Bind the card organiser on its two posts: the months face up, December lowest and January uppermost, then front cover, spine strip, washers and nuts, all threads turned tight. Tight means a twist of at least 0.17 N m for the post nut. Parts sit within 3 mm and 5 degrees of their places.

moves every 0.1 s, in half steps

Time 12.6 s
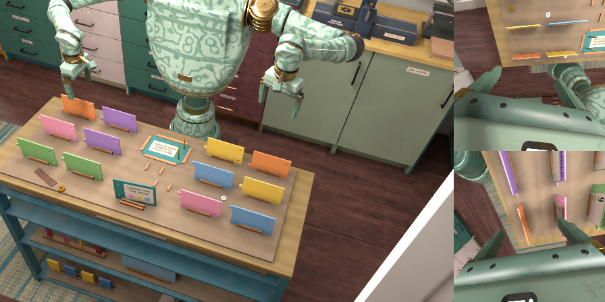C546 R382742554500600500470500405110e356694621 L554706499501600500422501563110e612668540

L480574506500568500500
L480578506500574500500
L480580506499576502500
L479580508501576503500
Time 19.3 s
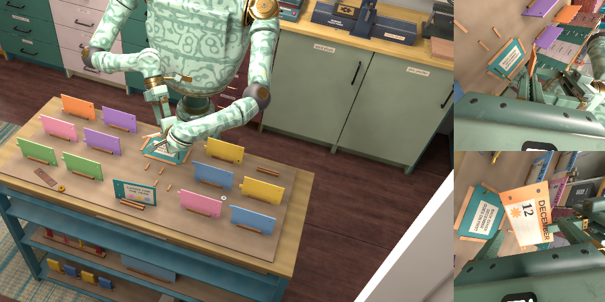C546 R465743514529576442535435432110e391726582 L463742502467565568471424558003e539703509

hold
L500504500
hold
hold
hold
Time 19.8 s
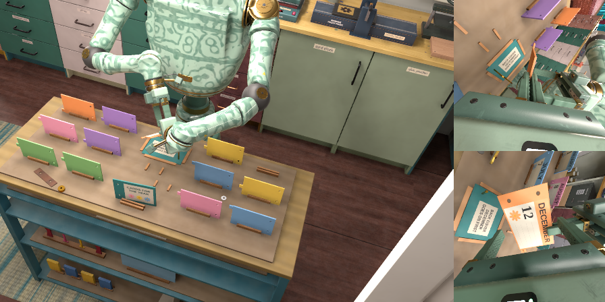C546 R465744513529576442535435432110e392726582 L463742502466565568471424558003e539703509

R505508496500498500500
R511516490
R515520488501498498500
R515520488501498498500
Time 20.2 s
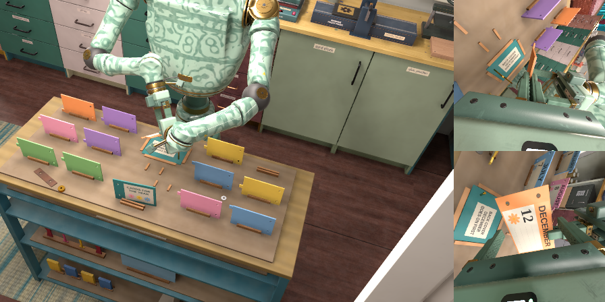C546 R467746512530576443535435432110e393726581 L463742502466565568471424558003e539703509

R511516490
R506510494
hold
hold
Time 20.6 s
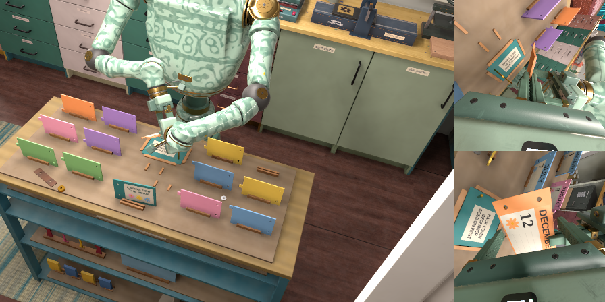C546 R469748510531576443535435432110e395727581 L463742502466565568471424558003e539703509

R499502502500500500484
hold
hold
hold
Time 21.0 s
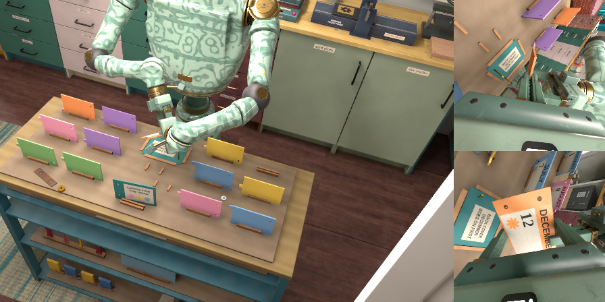C546 R468748510531576443535435432095e394727581 L463742502466565568471424558003e539703509

hold
hold
L500502500500500500521
hold
hold
